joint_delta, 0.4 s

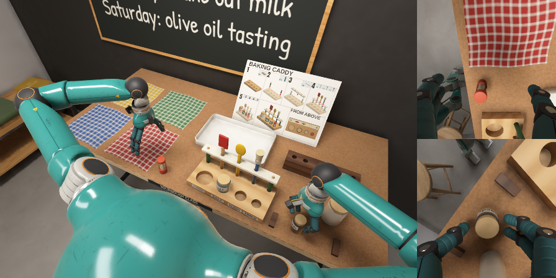R joints 81 87 -60 128 92 -83 17, 392 -273 75, -1 1 -100, 71 70 0, 53, tips 0 -36 146, 12 35 146, -12 35 146. L joints 76 101 -46 126 -77 88 43, 380 338 146, -1 0 -100, 100 -8 -1, 126, tips 0 75 145, 12 -74 147, -12 -74 147. Torso joints 420. Base. Camera -83 -200 828, 61 35 -71, 50 -86 0

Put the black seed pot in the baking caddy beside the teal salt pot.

R500500500500501500500486t500508499i500493500m500493500 B500500500
